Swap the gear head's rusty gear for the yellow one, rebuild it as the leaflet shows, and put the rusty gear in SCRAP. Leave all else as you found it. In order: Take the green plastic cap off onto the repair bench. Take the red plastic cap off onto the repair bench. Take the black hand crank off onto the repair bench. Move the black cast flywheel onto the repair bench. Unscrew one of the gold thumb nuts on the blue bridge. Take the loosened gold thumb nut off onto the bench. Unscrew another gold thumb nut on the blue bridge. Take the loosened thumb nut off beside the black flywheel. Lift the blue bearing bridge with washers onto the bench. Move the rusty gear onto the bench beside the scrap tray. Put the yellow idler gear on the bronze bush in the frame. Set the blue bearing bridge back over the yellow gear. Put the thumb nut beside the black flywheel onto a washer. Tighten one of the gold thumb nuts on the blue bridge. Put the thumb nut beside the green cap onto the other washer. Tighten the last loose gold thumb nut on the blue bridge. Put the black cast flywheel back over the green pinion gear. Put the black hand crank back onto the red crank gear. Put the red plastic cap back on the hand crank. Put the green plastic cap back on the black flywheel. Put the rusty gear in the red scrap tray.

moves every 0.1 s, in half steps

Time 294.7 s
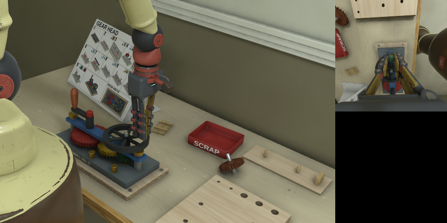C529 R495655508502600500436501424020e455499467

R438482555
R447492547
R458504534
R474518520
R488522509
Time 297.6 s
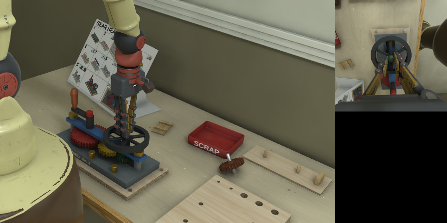C529 R484663518501600500436501424020e452503477

R500510498
R499514496
R500498500
hold
hold
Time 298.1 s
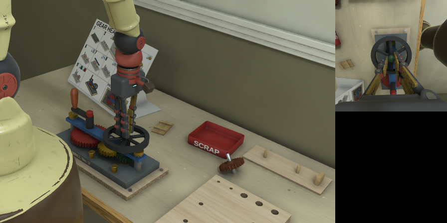C529 R484663518501600500436501424020e452503477

hold
hold
hold
R500496498
R500494498
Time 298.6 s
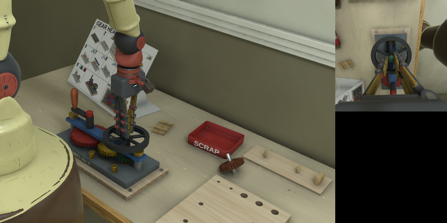C529 R484663518501600500436500424020e452503477

hold
hold
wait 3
R500494500500500500522
hold
hold
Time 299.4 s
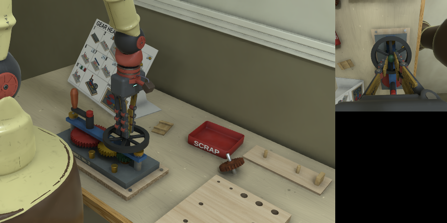C529 R484663518501600500436500424020e452503477

hold
hold
hold
R499498496
hold
